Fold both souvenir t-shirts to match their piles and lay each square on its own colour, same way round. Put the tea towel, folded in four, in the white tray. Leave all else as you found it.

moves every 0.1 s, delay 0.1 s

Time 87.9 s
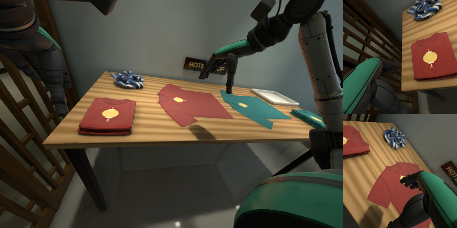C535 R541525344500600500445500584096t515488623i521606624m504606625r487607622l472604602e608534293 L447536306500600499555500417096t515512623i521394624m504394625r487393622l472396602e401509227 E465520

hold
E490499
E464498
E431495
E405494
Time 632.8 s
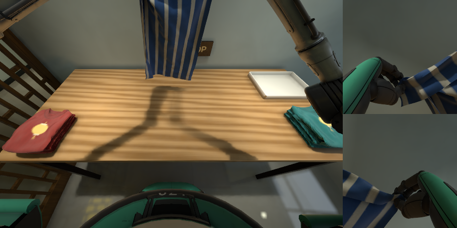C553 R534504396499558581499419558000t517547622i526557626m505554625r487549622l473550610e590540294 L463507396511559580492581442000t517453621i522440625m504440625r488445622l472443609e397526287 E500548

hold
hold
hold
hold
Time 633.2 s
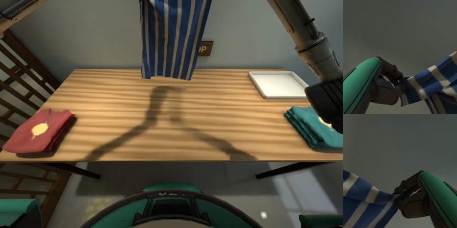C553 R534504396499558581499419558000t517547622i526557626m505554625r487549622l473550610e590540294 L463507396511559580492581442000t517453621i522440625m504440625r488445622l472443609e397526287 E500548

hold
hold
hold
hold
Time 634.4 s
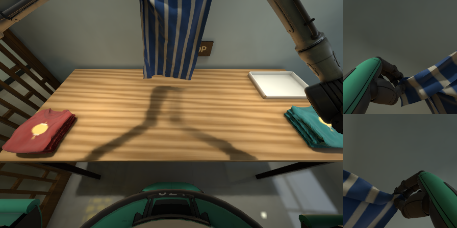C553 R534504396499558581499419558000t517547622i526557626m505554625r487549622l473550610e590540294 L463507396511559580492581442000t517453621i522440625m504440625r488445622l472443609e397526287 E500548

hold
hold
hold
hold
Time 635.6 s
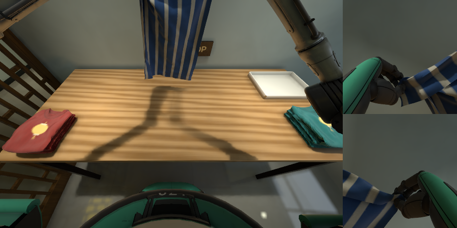C553 R534504396499558581499419558000t517547622i526557626m505554625r487549622l473550610e590540294 L463507396511559580492581442000t517453621i522440625m504440625r488445622l472443609e397526287 E500548

hold
hold
hold
hold
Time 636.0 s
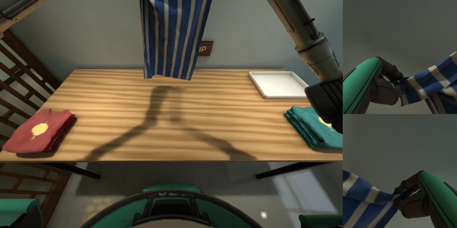C553 R534504396499558581499419558000t517547622i526557626m505554625r487549622l473550610e590540294 L463507396511559580492581442000t517453621i522440625m504440625r488445622l472443609e397526287 E500548

hold
hold
hold
hold
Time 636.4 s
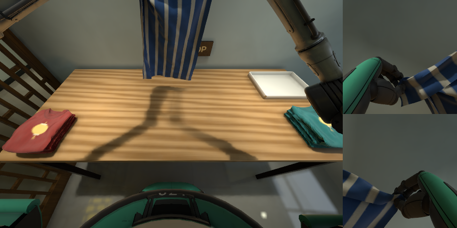C553 R534504396499558581499419558000t517547622i526557626m505554625r487549622l473550610e590540294 L463507396511559580492581442000t517453621i522440625m504440625r488445622l472443609e397526287 E500548

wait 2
B499500500
B491500501
B479500502
R499497495500500500500 B471500503
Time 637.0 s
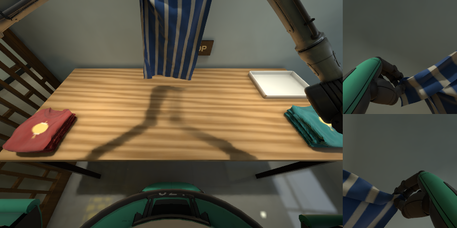C553 R534505396499559581499419559000t517547622i526557626m505554625r487549622l473550610e590540292 L463508396511559580492580441000t517453621i522440625m504440625r488445622l472443609e397526285 E500548

B475500502
B487500501
hold
hold
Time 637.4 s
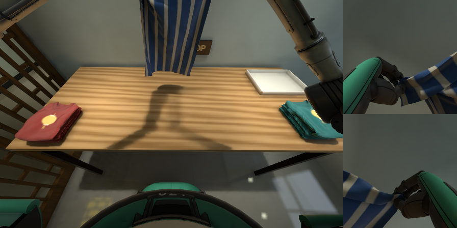C552 R534503396498558581499419558000t517547622i526557626m505554625r487549622l473550610e590541296 L463506396511558581492581443000t517453621i522440625m504440625r488445622l472443609e397526289 E500548

hold
hold
hold
hold
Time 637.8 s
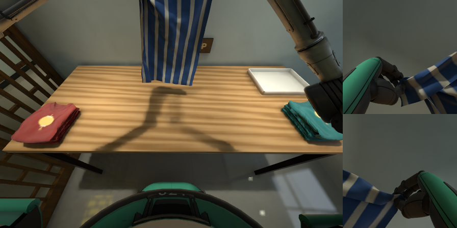C553 R534504396498559581499419559000t517547622i526557626m505554625r487549622l473550610e590540294 L463507396511559580492581442000t517453621i522440625m504440625r488445622l472443609e397526287 E500548

hold
hold
hold
hold
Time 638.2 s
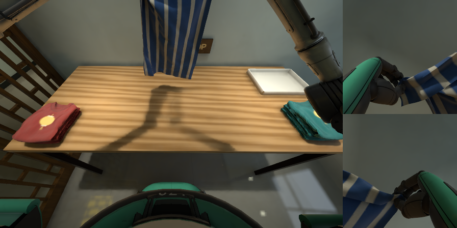C553 R534504396499559581499419559000t517547622i526557626m505554625r487549622l473550610e590540293 L463508396511559580492581442000t517453621i522440625m504440625r488445622l472443609e397526286 E500548

hold
R500500499 L500501499500501500500
R501503502 L500506502499502500500
R501506505499500500500 L500512505499503500500
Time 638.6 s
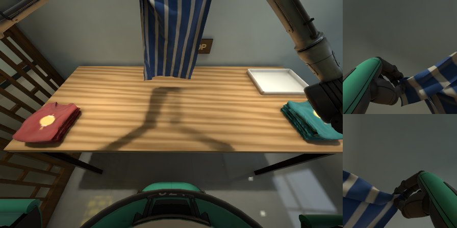C553 R534505396499559581499419559000t517547622i526557626m505554625r487549622l473550610e590541294 L463508396512559580491581442000t517453621i522440625m504440625r488445622l472443609e396526287 E500548

R501507505498500500500 L500514507499503500500
R501507505 L500514506499503500500
R502507504499500500500 L501514505499504500500
R502507504499500500500 L501515505499504501500
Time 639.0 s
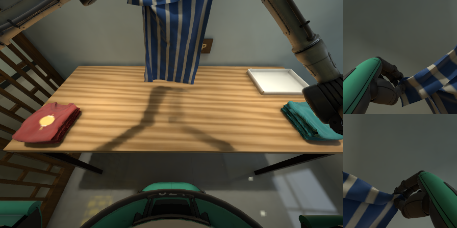C553 R535508399499561580499420561000t517547622i526557626m505554625r487549622l473550610e590541294 L464515399516560578488580441000t517453621i522440625m504440625r488445622l472443609e396529287 E500548

R502507505498500500500 L500515506499504501500
R501507506 L501514506498504500500
R501507505499501500500 L501514506498504500500
R501506503 L500511504499503500500
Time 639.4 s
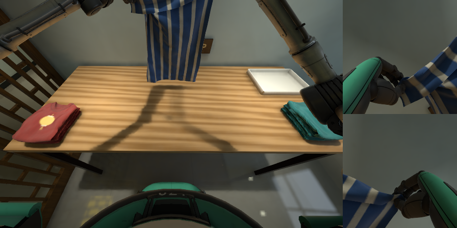C553 R536511401499562578499422562000t517547622i526557626m505554625r487549622l473550610e589542294 L464521401520563575484578440000t517453621i522440625m504440625r488445622l472443609e397530287 E500548

R501504502499500500500 L500508502500502500500
L500504501500501500500
hold
hold
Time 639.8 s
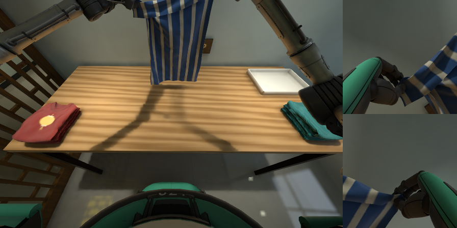C553 R536512401499563578499422563000t517547622i526557626m505554625r487549622l473550610e589542294 L464524402522563575483578440000t517453621i522440625m504440625r488445622l472443609e397531287 E500548

hold
hold
hold
L500499499
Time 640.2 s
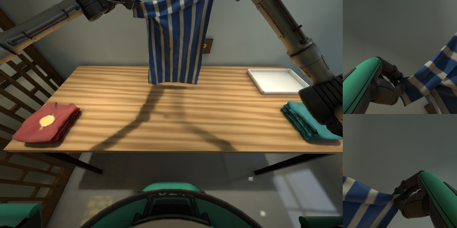C553 R536512401499563578499422563000t517547622i526557626m505554625r487549622l473550610e589542294 L464523402522563575483578440000t517453621i522440625m504440625r488445622l472443609e397531287 E500548

hold
hold
hold
hold
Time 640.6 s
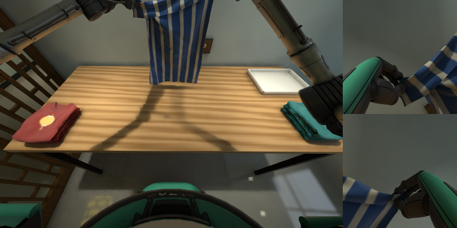C553 R536512401499563578499422563000t517547622i526557626m505554625r487549622l473550610e589542294 L464523402522563575483578440000t517453621i522440625m504440625r488445622l472443609e397531287 E500548

hold
hold
L500499499
hold
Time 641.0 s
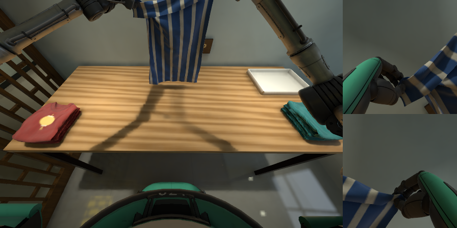C553 R536512401499563578499422563000t517547622i526557626m505554625r487549622l473550610e589542294 L464523402522563575483578440000t517453621i522440625m504440625r488445622l472443609e396531287 E500548

hold
hold
hold
hold
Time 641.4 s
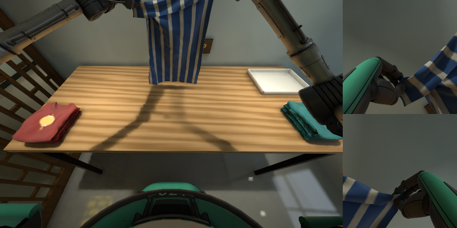C553 R536512401499563578499422563000t517547622i526557626m505554625r487549622l473550610e589542294 L464523402522563575483578440000t517453621i522440625m504440625r488445622l472443609e396531287 E500548

hold
hold
hold
hold
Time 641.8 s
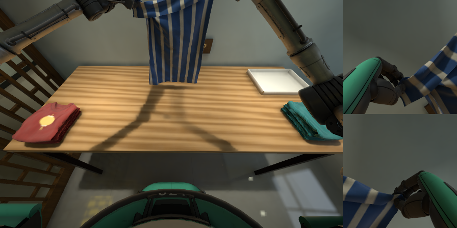C553 R536512401499563578499422563000t517547622i526557626m505554625r487549622l473550610e589542294 L464523402522563575483578440000t517453621i522440625m504440625r488445622l472443609e396531287 E500548

hold
hold
hold
hold
